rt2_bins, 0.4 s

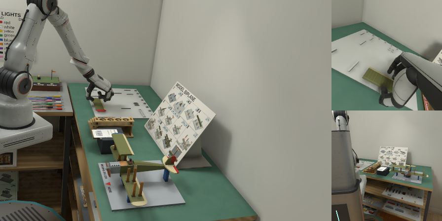R 623 116 36, 6 15 -99, 87 -50 -2, 32, tips 22 29 159, 22 104 161, 9 62 106, -14 57 93, -31 56 85. Base. Camera -599 -1291 793, 74 56 -38, 64 -75 16

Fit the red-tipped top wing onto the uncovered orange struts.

0 128 126 128 128 128 128 194 128 128 128 128 128 128 128 128 128 128 128 128 128 128 128 128 128 128
